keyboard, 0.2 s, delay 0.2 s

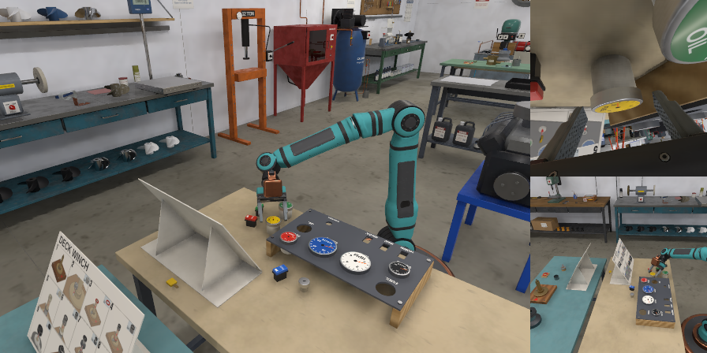R 22 702 1074, 7 65 -76, 100 0 9, 82. Base. Camera 1603, -1 44 90, 100 1 0

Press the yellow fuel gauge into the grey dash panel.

> r1 x33
